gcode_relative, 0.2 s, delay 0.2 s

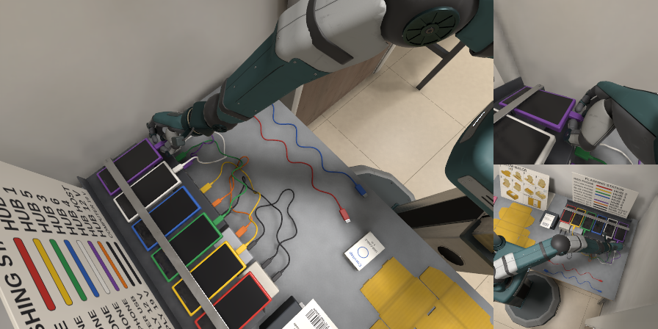R 585 538 113, -2 65 -76, 100 4 0, 9, tips 17 30 107, 18 64 108, 6 44 75. Base. Camera 231 500 719, 27 -16 -95, -64 -77 -5

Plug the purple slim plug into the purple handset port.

G91 G1 X0.1 Y-9.5 Z19.6 A-0.1 B0.0 C-0.5 S8.7
M100 (middle) 0.1 0.2 -1.2
